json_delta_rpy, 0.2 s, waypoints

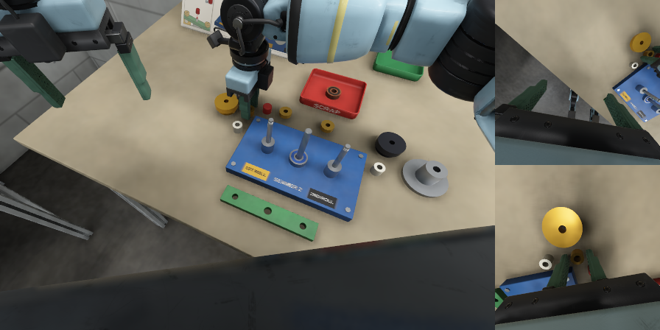R 577 -61 19, 0 -1 -100, 85 -53 0, 33. L 469 165 185, 0 0 -100, 0 -100 0, 110. Camera 203 -8 403, 50 -6 -86, -13 -99 0

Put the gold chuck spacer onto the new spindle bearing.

{"right": {"position": {"x": 0.0, "y": 0.0, "z": -1.0}, "grip": 0.11}, "left": {"position": {"x": 0.1, "y": -0.1, "z": 0.0}}}
